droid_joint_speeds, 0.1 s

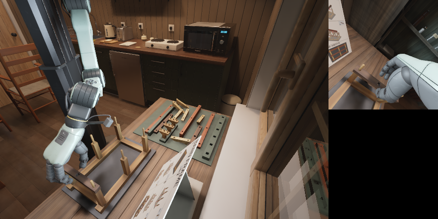R joints 70 31 80 -30 -87 43, 220 -650 127, -7 2 -100, -49 -87 1, 39, tips 19 27 148, 31 85 150, 9 85 149, -13 47 78. Torso joints 715. Base. Camera 533 -960 594, -1 82 -57, 100 1 -2

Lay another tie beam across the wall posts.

[-0.15, -0.01, 0.52, 0.02, -0.40, -0.23, 0.66, 0.000, 0.000, 0.000, 0.000, 0.000, 0.000, 0.000, 0.000, 0.000, 0.000, 0.000, 0.000, 0.000, 0.000, 0.000, 0.00]
